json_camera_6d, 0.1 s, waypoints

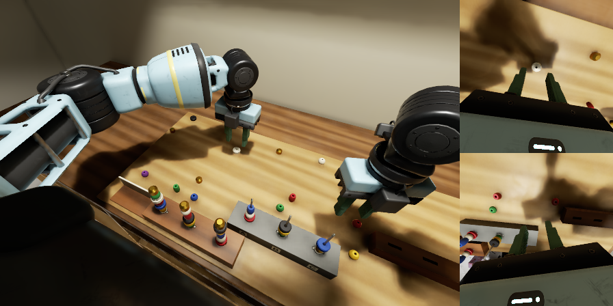R 235 109 381, 0 68 73, 99 9 -9, 36. L 20 -41 585, 0 67 74, 89 33 -30, 40. Base. Camera 1267, 0 -68 -74
{"right": {"position": [0.235, 0.109, 0.381], "rotation": [0.124, -0.727, 0.675, 0.992, 0.089, -0.086], "gripper": 0.036}, "left": {"position": [0.020, -0.041, 0.585], "rotation": [0.447, -0.661, 0.602, 0.894, 0.328, -0.303], "gripper": 0.040}, "base": [0.000, 0.000, 0.000]}

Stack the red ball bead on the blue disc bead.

{"right": {"position": [0.290, 0.130, 0.416], "rotation": [-0.031, -0.731, 0.681, 1.000, -0.025, 0.018], "gripper": 0.036}, "left": {"position": [0.020, -0.041, 0.584], "rotation": [0.453, -0.660, 0.599, 0.892, 0.334, -0.305], "gripper": 0.040}, "base": [0.000, 0.000, 0.000]}
